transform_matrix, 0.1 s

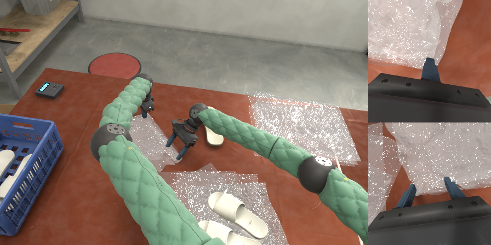R 757 480 17, -39 43 -81, 73 68 1, 72. L 952 657 14, 4 1 -100, 73 69 4, 0. Camera -11 397 1004, 69 4 -72, 13 -99 7
right matrix: -0.560 0.729 -0.394 0.757 0.591 0.685 0.426 0.480 0.581 0.006 -0.814 0.017; gripper: 0.072
left matrix: -0.687 0.725 0.043 0.952 0.726 0.687 0.014 0.657 -0.020 0.041 -0.999 0.014; gripper: 0.000

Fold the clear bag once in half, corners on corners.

right matrix: -0.558 0.728 -0.399 0.756 0.597 0.686 0.416 0.479 0.577 -0.007 -0.817 0.013
left matrix: -0.688 0.724 0.047 0.956 0.726 0.688 0.013 0.653 -0.023 0.043 -0.999 0.011
